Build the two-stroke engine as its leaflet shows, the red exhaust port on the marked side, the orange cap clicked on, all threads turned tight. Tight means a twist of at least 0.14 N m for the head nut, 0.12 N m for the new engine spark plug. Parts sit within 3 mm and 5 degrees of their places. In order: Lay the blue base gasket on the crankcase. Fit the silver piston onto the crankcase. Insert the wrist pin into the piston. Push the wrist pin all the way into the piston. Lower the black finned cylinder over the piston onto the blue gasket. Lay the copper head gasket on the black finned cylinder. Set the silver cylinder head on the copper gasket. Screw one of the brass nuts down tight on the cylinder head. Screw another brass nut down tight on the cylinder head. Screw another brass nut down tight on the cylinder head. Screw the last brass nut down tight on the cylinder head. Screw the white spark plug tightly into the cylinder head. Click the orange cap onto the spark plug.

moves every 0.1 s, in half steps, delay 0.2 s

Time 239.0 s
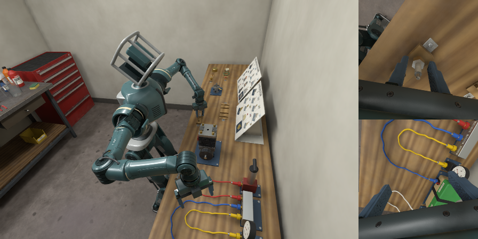C539 R505677340512599497594490532110e426638352 L524744551500600500597500525038e490655609

hold
L500500500500500500495
hold
L500500500500500500495
hold
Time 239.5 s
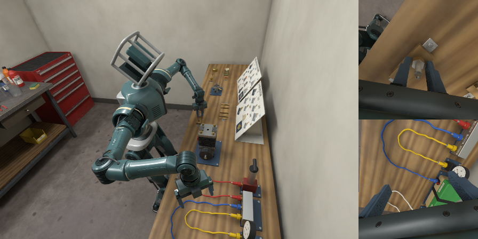C539 R505677340512599497594490532110e426638352 L525745551500600501597500525028e490655609

L500500500500500500495
hold
L500500500500500500495
hold
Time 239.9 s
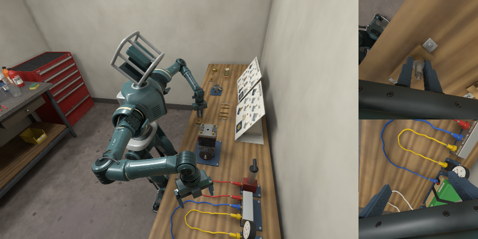C539 R505677340512599497594490532110e426638352 L525745551500600500597500525020e490655609

L500498500500500500495
hold
hold
L500500500500500500504
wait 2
L500496500
L500488500
L500474500
L501460498500498500500
